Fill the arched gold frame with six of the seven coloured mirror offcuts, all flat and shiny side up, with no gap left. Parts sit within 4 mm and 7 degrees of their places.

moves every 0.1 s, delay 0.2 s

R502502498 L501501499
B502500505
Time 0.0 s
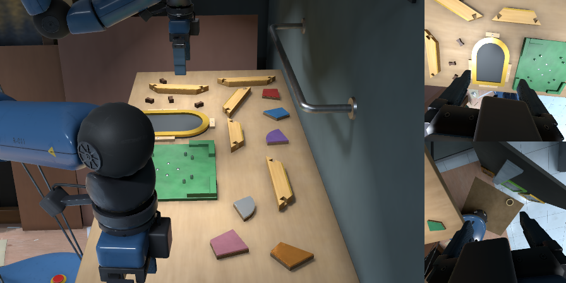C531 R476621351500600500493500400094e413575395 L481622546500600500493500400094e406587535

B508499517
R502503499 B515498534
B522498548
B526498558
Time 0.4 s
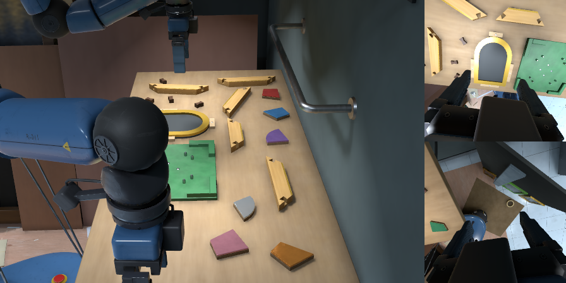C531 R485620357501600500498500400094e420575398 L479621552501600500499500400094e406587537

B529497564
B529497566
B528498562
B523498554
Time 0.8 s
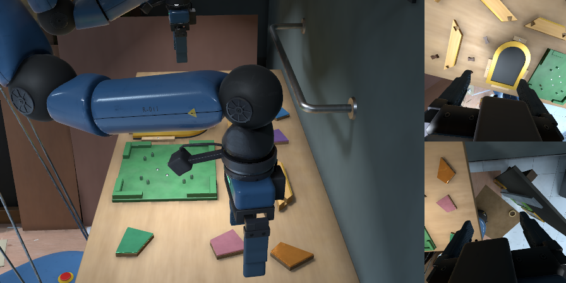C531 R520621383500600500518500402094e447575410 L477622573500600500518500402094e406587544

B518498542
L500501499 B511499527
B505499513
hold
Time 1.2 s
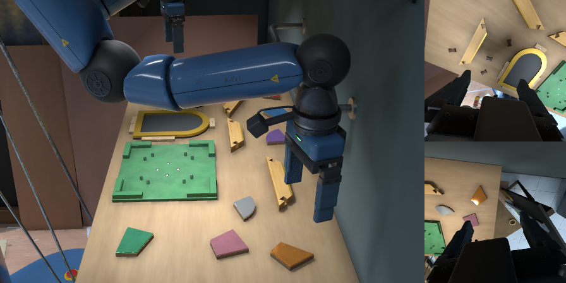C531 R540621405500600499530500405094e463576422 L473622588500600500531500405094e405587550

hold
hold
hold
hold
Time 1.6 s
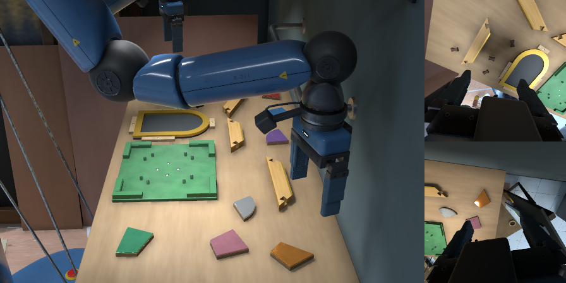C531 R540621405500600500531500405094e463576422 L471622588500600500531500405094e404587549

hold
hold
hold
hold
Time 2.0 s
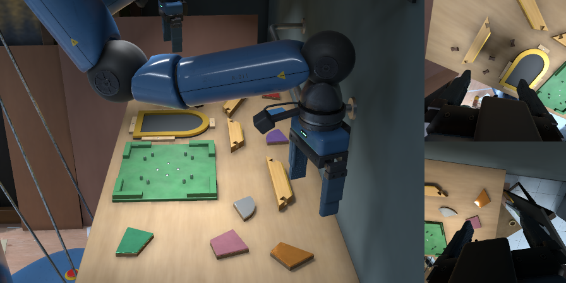C531 R540621406500600500531500405094e463576422 L472622588500600500531500405094e404587549

L498500498
R499505499e500504503 L499504499e503503504
R500512499e500511503 L500511499e503510504
R500520499e500518503 L500519499e503516504
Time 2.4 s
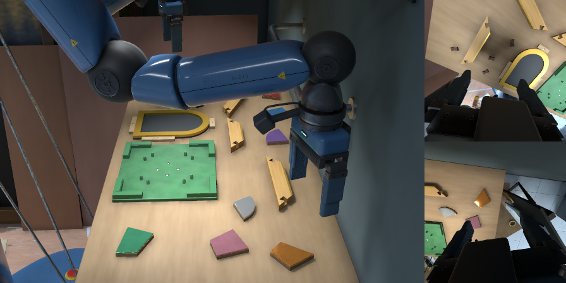C531 R540622405500600500531500405094e463577422 L471623588500600500531500405094e404588549

R501525499e500521503 L500524499e502519503
R500527499e500521503 L500526499e502520503
R500524499e500521503 L499523498e502519503
R500521499e500520503 L499519498e503519503
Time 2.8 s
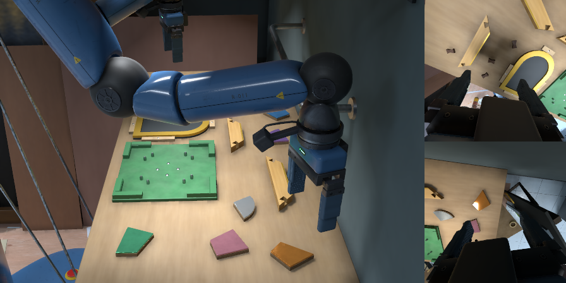C531 R540632405500600500531500405094e463585422 L472633588500600500531500405094e404596549

R500520499e500520503 L499519499e503519504
R499521499e500520503 L500520499e503519504
R500521499e500520503 L500520499e503519504
R500520498e500520503 L500520499e503519504
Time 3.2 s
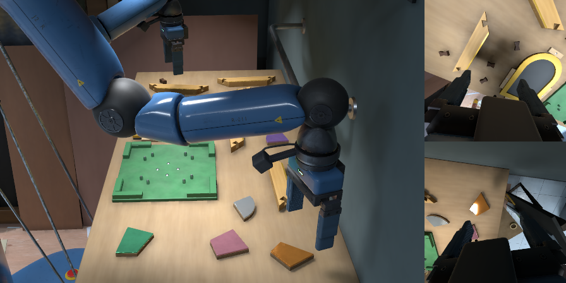C531 R540641405500600500531500405094e463594422 L471642588500600500531500405094e404605549

R500518498e501520503 L499518499e503519504
R500514499e501519503 L499513499e504518504
R500507499
hold
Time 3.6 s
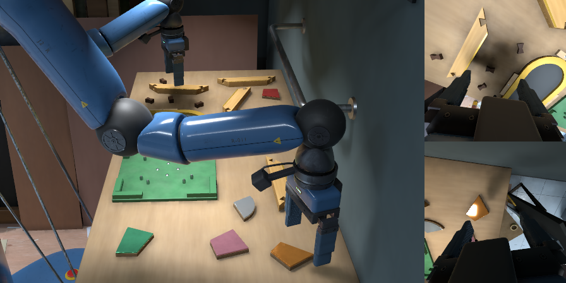C531 R540649405500600500531500405094e463603422 L471649588500600500531500405094e404614549

hold
L499502498
hold
L501501498
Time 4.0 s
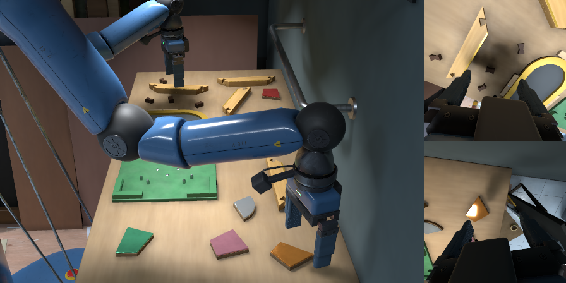C531 R540649405500600500531500405094e463604422 L471649588500600500531500405094e404614549

L510501495
L521501490501500499474
L532501485502499496500
L541501482503499493500
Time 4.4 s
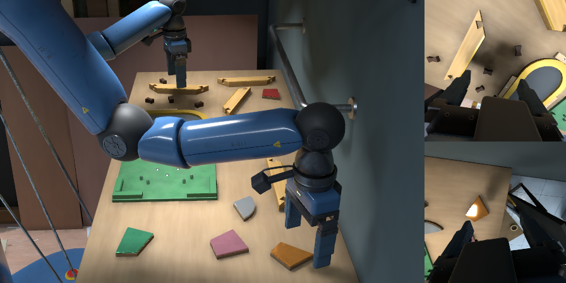C531 R540649405500600500531500405094e463604422 L476650586501600500531500405094e407614549

L546501479503499492500
L550501478503499491500
L552501478504499490500
L552501478504499490500
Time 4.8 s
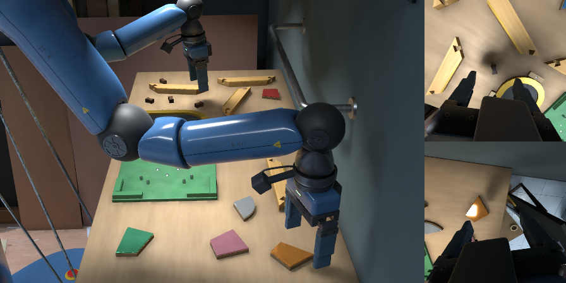C531 R540649405500600500531500405094e463604422 L496650577512599505533501406068e415611548

L552501477503499490500
L552501477503499490500
L552502479503498490500
L551505480503498490500
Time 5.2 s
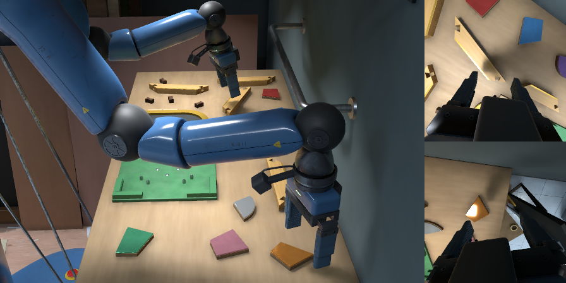C531 R540649405500600500531500405094e463604422 L519651567525596510535501406068e426606545

L544510485503499491500
L535514490503500493500
L524514495502500495500
L514513499501500497500
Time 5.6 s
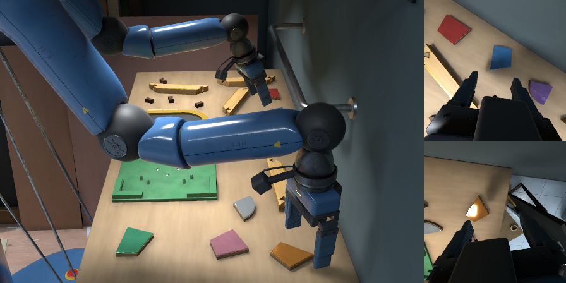C531 R540649405500600500531500405094e463604422 L539655561537592515536501407068e438599542

L506508501
L501503500500500499500
hold
hold
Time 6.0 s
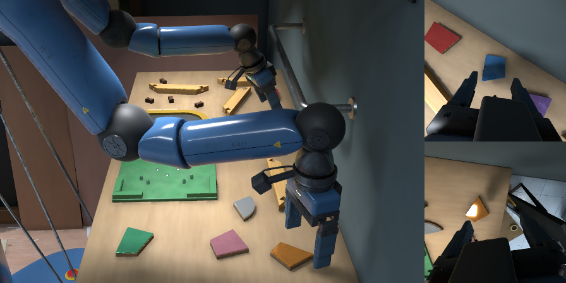C531 R540649405500600500531500405094e463604422 L543658560539591515536500407068e441596542

L503507501
L506514502
L507514502
L505512501
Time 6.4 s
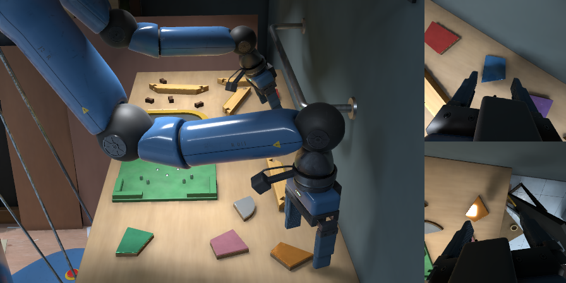C531 R540649405500600500531500405094e463604422 L544661561539591515536500407068e443594543

L503509501
L501506500
hold
hold
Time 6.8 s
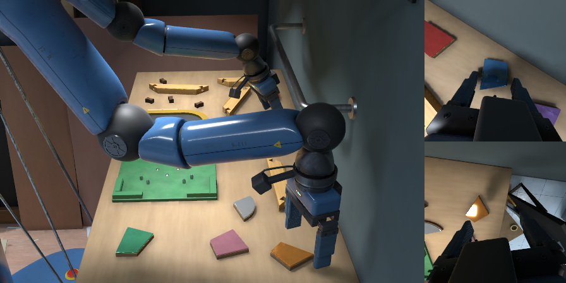C531 R540649405500600500531500405094e463604422 L546665562539591515536500407068e446591543

L500501499501499500481
hold
L500500498500500500500
L499500499
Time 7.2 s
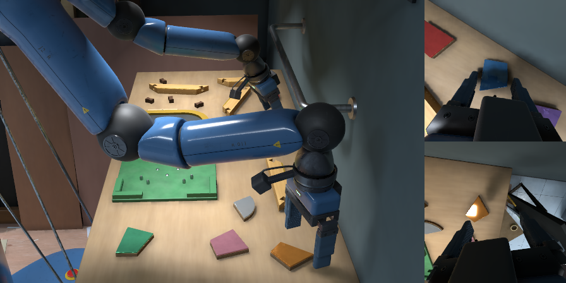C531 R540649405500600500531500405094e463604422 L546665562539590516537501407066e446591543

hold
L500500499500500500492
hold
hold
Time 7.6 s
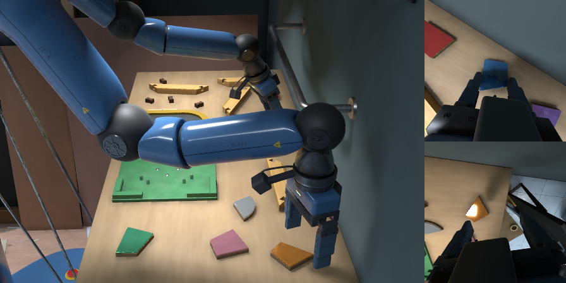C531 R540649405500600500531500405094e463604422 L546665562539591516537500407053e446591543

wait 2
L498488499500498499500
L495475499499495499500
L483472497499490499500
L470474496499485498500
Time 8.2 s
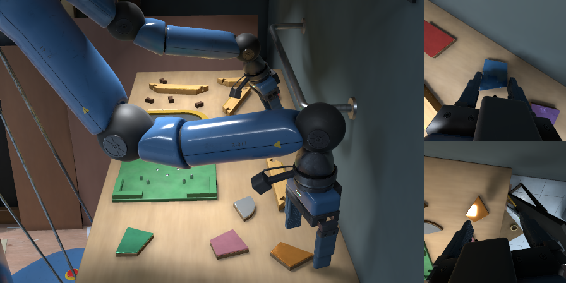C531 R540649405500600500531500405094e463604422 L546662562539590516539500408053e443594543

L456483495498482497500
L444492493497479497500
L439499493498478498500
L438501493498478499500
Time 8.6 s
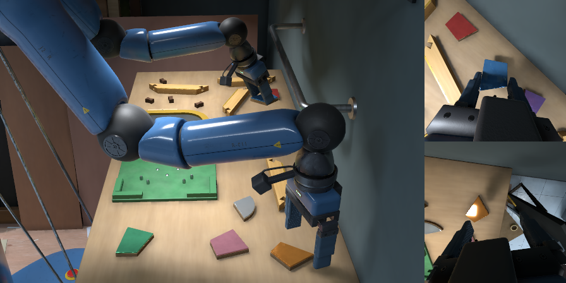C531 R540649405500600500531500405094e463604422 L530652561538590522559495420053e425607540

L438502492498478500500
L438502492498477501500
L437502493499476502500
L437502492500477503500
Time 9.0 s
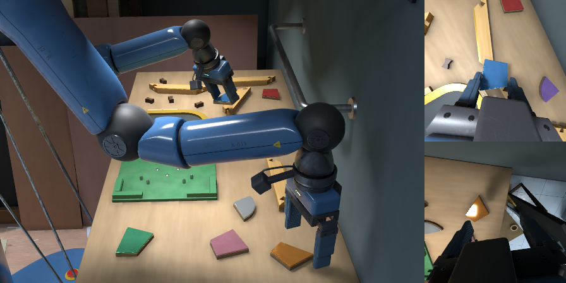C531 R540649405500600500531500405094e463604422 L503651558531590531582491444053e404615537

L437503492500477504500
L437504492500476505500
L445508493501478505500
L456512495502482504500
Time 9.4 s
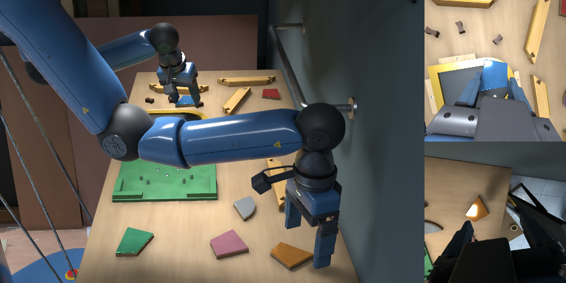C531 R540649405500600500531500405094e463604422 L475652556514591538597494476053e387618537

L470515496502488503500
L483516497502493502500
L493512498501496501500
hold
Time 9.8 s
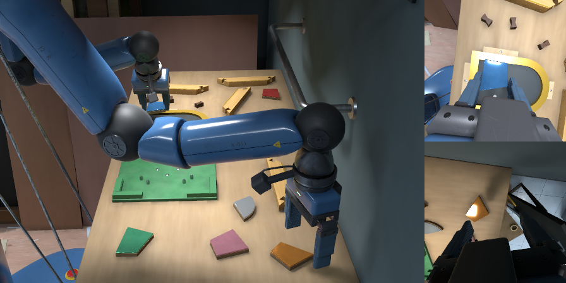C531 R540649405500600500531500405094e463604422 L458657554500591542600500500053e379618537

L499501498
hold
hold
hold
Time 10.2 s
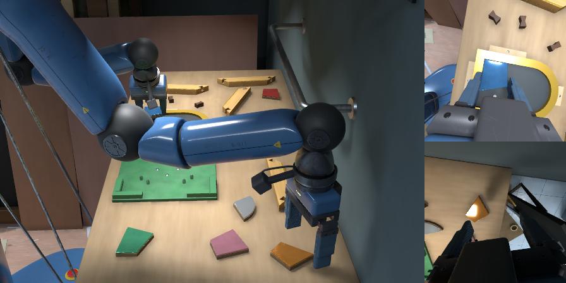C531 R540649405500600500531500405094e463604422 L457659554499591542600500502053e379618537

hold
L500501498
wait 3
L499502500
L499503500
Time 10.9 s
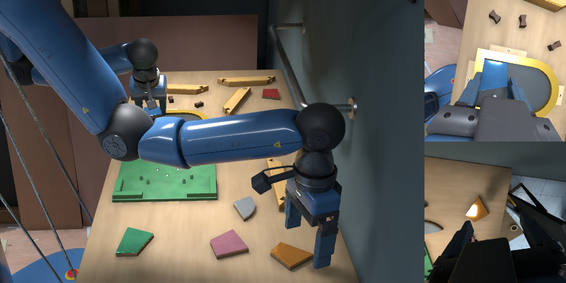C531 R540649405500600500531500405094e463604422 L457659554499591542600500502053e379618537

L500504500
L500506499
L500506499
L499506499500501500500
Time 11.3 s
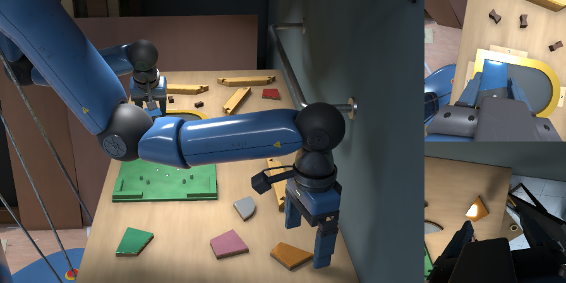C531 R540649405500600500531500405094e463604422 L457661554499591542600500502053e379618537

L499506499
L499505499
L499503500
L498502500500500500510
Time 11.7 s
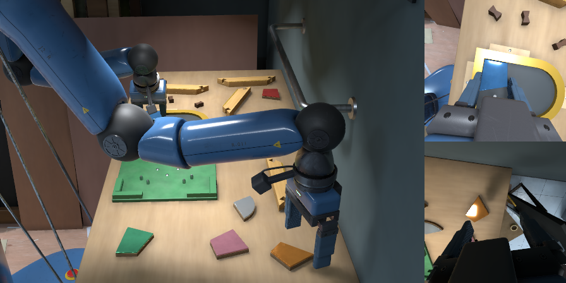C531 R540649405500600500531500405094e463604422 L457663554499591542600500501053e378618537

hold
L499501499
hold
hold
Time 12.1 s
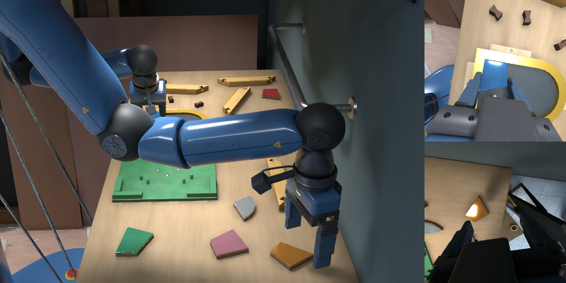C531 R540649405500600500531500405094e463604422 L457664555499591542600500501053e378618537

hold
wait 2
R489502503500499500500 L500488499500500499500
R477502507499496499478 L501474499500500497531
R467502511498491497500 L503462501499501493500
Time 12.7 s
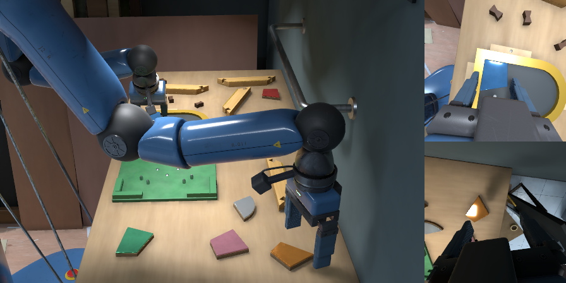C531 R540649405500600500531500405094e461605423 L457663555499591542600500501063e378618537

R461502513497486496500 L505456506498502490500
R455502515496482496500 L512460520497503489500
R453502517495480496500 L521470534497503489500
R452503517495479498500 L526484543495502492500
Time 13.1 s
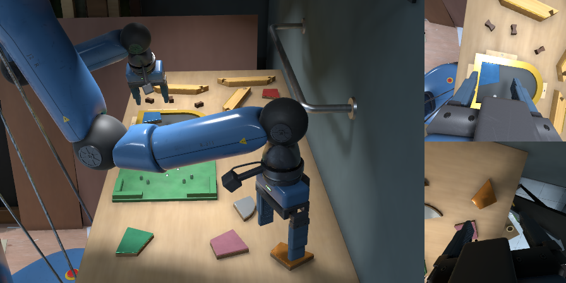C531 R524649411505600496546494412079e442614429 L459646557511591539599488499082e377618537

R451503517495479500500 L528495548493501496500
R451503516495480501500 L527500549491501500500
R450504517495480503500 L526501549489501503500
R450504517495480505500 L525502548488500507500
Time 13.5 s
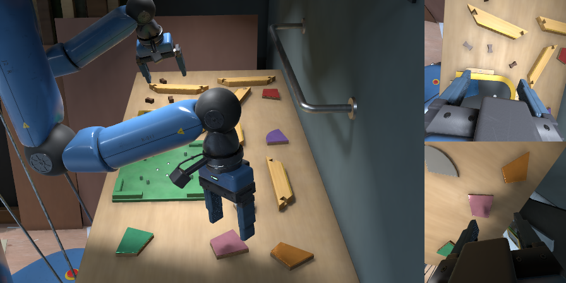C531 R502649420510599490572486432072e418618434 L471639577521593530598479498094e391618540

R450503517496480506500 L524502546487500510500
R449505516497481508500 L520503539487500510500
R450508515497481509500 L515505531489500509500
R458512511498483509500 L510507520493500506500
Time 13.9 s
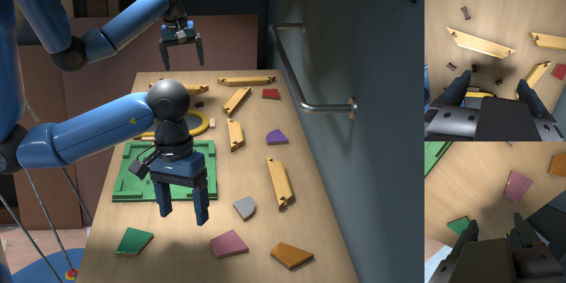C531 R480650428507599486590488458072e397616434 L482640598509599510600491501094e414610556

R468516506499487507500 L506508511496500503500
R480518502499492505500 L502506505499500502500
R490516499500495503500
R497510498
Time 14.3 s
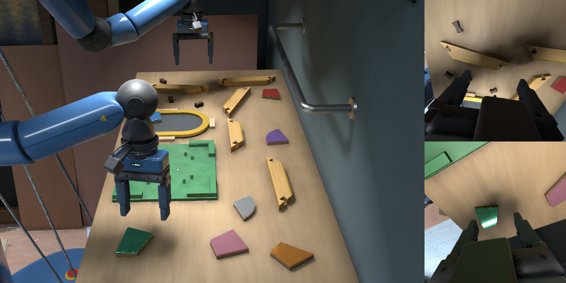C531 R463656433499599483598498480072e386613430 L486644607500600500600500501094e422605563

hold
hold
hold
hold
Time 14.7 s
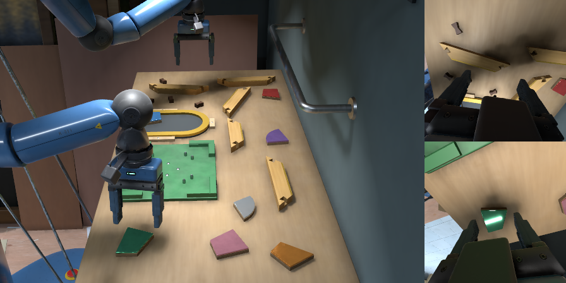C531 R462659433497599483599500483072e385613430 L487644607500600500600500501094e422605563

hold
R500502498
hold
R500502498
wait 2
R499508497500500501500
R499514496
R499516496
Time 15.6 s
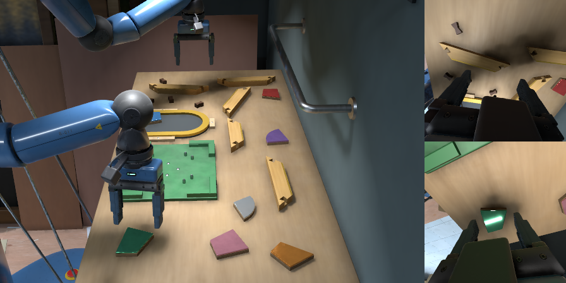C531 R462659433497599483599500483072e385613431 L487644607500600500600500501094e422605563

R499515496
R499511497
R499506498
R500503498
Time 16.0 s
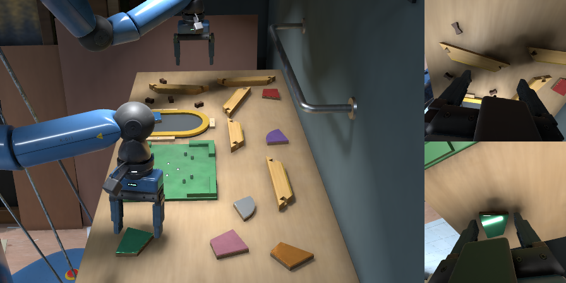C531 R462665432496598483599501483072e384613431 L487644607500600500600500501094e422605563

hold
hold
R500501499500500500481
hold
hold
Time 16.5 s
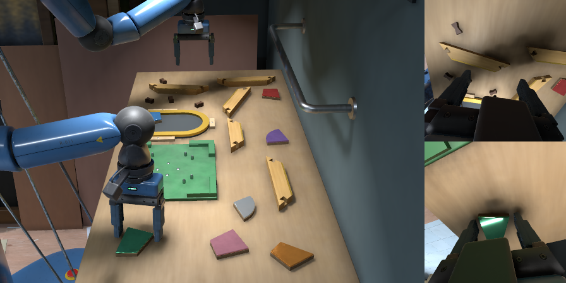C531 R462666432497598483599501483072e384613431 L487644607500600500600500501094e422605563

hold
hold
hold
hold
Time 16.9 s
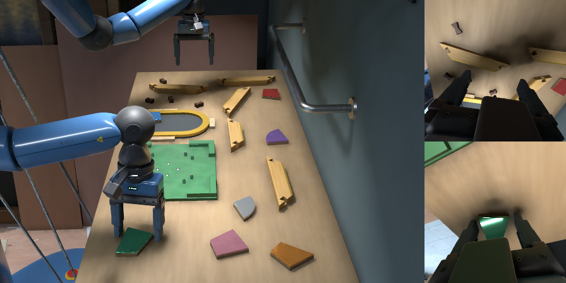C531 R462666432496598483599501483064e384613431 L487644607500600500600500501094e422605563

R499501498500500500491
hold
hold
hold
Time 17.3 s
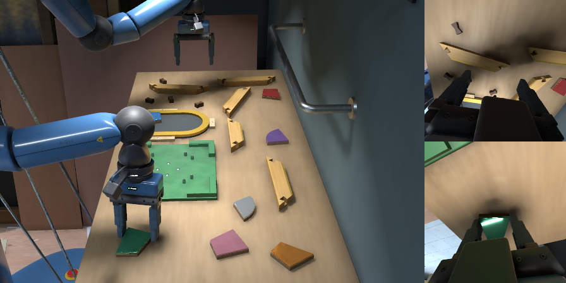C531 R462666432496598483599501483058e384613431 L487644607500600500600500501094e422605563

R500488499501502499500
R501475502503504498500
R502468514505509497500
R504467528507513495500
R505478544509515495500
